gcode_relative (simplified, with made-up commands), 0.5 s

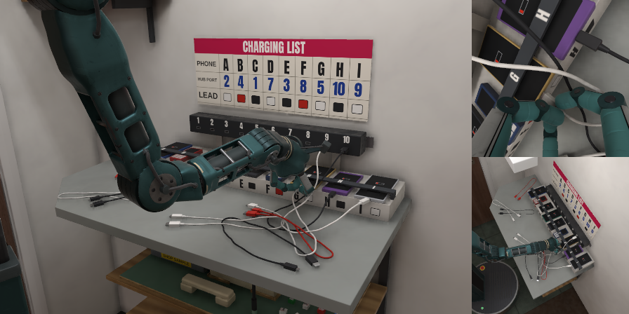R 608 71 53, 50 15 -85, -80 -28 -52, 9, tips 0 9 127, 14 8 139, -12 7 140. Base. Camera -127 -645 491, 57 76 -33, 79 -61 -3

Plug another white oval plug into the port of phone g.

G91 G1 X6.1 Y2.5 Z3.0 A3.9 B-11.6 C-0.5 S9.7
M100 (thumb) 0.0 1.0 -0.1
